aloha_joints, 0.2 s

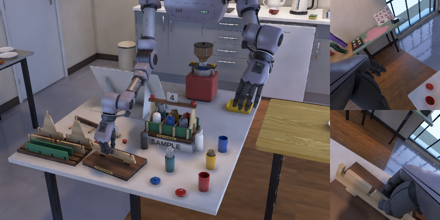R joints 21 -5 56 -8 -56 12, 535 -229 87, -27 5 -96, 95 -13 -27, 2, tips 15 40 124, 21 57 125, 5 57 125, -12 43 56, -28 40 51. L joints 31 21 103 34 -100 5, 573 328 437, -9 -16 -98, -98 16 7, 96, tips 15 12 123, 26 -105 124, 5 -106 125, -16 -106 122, -40 -102 103. Torso joints 638. Base. Camera 1757 466 966, -84 -30 -44, -34 94 -1
[0.542, 0.358, 1.800, 0.592, -1.742, 0.087, 1.00, 0.015, 0.012, 0.123, 0.026, -0.105, 0.124, 0.005, -0.106, 0.125, -0.016, -0.106, 0.122, -0.040, -0.102, 0.103, 0.359, -0.082, 0.977, -0.143, -0.973, 0.212, 0.02, 0.015, 0.040, 0.124, 0.021, 0.057, 0.125, 0.005, 0.057, 0.125, -0.012, 0.043, 0.056, -0.028, 0.040, 0.051, 0.638, 0.000, 0.000, 0.000]

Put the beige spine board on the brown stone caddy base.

[0.542, 0.358, 1.800, 0.593, -1.742, 0.087, 1.00, 0.015, 0.012, 0.123, 0.026, -0.105, 0.124, 0.005, -0.106, 0.125, -0.016, -0.106, 0.122, -0.040, -0.102, 0.103, 0.338, -0.083, 0.980, -0.156, -0.932, 0.237, 0.00, 0.019, 0.065, 0.112, 0.020, 0.042, 0.119, 0.005, 0.044, 0.119, -0.012, 0.043, 0.056, -0.028, 0.040, 0.051, 0.638, 0.000, 0.000, 0.000]
